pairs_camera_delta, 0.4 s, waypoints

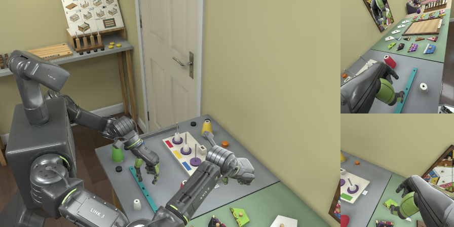R 208 215 1089, -9 64 76, 91 -25 32, 23, tips 15 20 124, 15 73 125, 7 43 74, -10 40 66, -22 39 59. L -87 251 1253, -5 95 31, -97 -12 21, 23, tips 15 -20 124, 15 -73 125, 6 -43 74, -10 -40 66, -22 -40 59. Base. Camera 978, -3 -84 -55

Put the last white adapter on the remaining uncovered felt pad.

R: position x=+0 y=+0 z=+0 rotation rx=-0.1 ry=+0.0 rz=+0.0 grip=+1 thumb thumb_x=+1 thumb_y=+0 thumb_z=+0 middle middle_x=+0 middle_y=+0 middle_z=+0 ring ring_x=+0 ring_y=+0 ring_z=+0 little little_x=+1 little_y=+1 little_z=+1 | L: position x=-23 y=+29 z=-23 rotation rx=+0.1 ry=+0.1 rz=+0.0 grip=+1 thumb thumb_x=+0 thumb_y=+1 thumb_z=+0 index index_x=+0 index_y=+0 index_z=+0 middle middle_x=+0 middle_y=+0 middle_z=+0 ring ring_x=+0 ring_y=+0 ring_z=-1 little little_x=+0 little_y=+0 little_z=+0 | base forward=+0 left=+0 turn_left=+0.0
